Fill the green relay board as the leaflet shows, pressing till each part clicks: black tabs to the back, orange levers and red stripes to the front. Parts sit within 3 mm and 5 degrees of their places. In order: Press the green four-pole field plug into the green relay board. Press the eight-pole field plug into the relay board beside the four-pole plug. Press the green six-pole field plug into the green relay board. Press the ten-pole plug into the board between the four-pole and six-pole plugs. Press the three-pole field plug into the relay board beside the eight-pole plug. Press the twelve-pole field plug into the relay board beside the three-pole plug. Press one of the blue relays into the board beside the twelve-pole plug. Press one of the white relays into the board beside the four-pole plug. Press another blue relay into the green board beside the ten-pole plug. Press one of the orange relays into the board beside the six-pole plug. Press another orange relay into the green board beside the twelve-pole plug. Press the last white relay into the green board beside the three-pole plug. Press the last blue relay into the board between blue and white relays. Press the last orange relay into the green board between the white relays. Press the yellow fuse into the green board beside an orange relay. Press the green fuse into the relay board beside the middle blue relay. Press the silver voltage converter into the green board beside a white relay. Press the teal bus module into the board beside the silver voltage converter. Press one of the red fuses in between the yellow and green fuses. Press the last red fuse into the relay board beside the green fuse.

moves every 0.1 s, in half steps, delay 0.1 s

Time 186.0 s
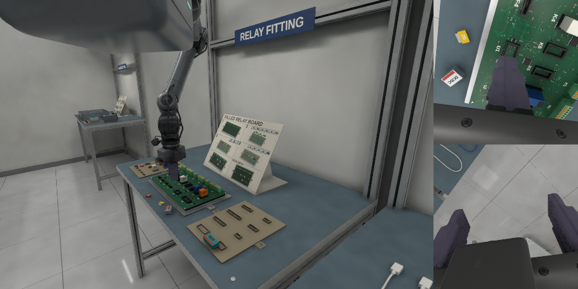C516 R547499258500600500500500400094e490393223 L451594455500600500570500571000e473461493

B453526570
B456525567
B460523560
B466519551
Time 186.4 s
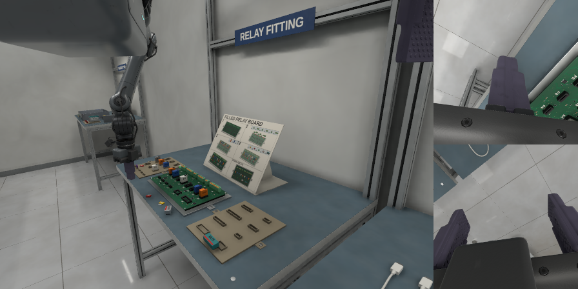C516 R543499288500600500521500402094e495393242 L406594460500600500553500585000e421461502

B475515539
B484510526
B493505512
hold
